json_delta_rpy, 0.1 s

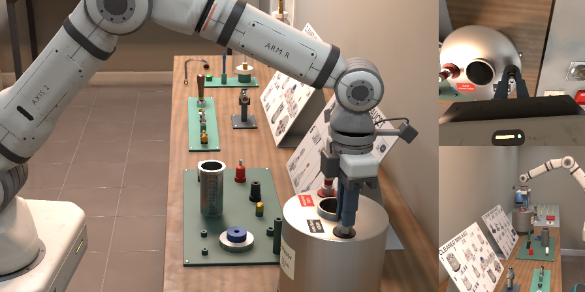R 668 -4 1025, 1 0 -100, 26 -96 1, 14. Camera 546 -947 1556, -8 91 -40, 100 10 1

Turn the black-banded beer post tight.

{"arm": {"rotation": {"roll": 0.0, "pitch": 0.0, "yaw": -0.2}, "grip": 0.26}}
